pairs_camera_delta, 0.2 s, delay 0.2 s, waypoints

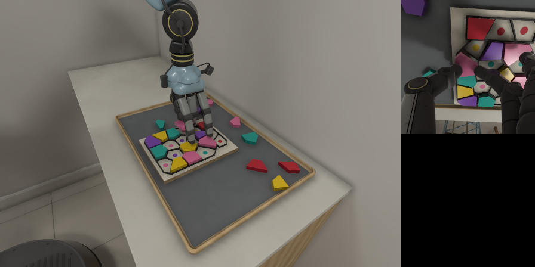R -51 -49 659, -2 78 62, 53 53 -66, 20, tips 0 -22 176, 30 95 176, 0 21 178, -30 95 176. Camera 444, 2 -79 -62

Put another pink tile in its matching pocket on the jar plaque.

position x=-1 y=+12 z=+7 rotation rx=+0.1 ry=-0.9 rz=-0.9 grip=-14 thumb thumb_x=+0 thumb_y=+9 thumb_z=-4 index index_x=+0 index_y=+0 index_z=+0 middle middle_x=+0 middle_y=-15 middle_z=-5 ring ring_x=+0 ring_y=+0 ring_z=+0
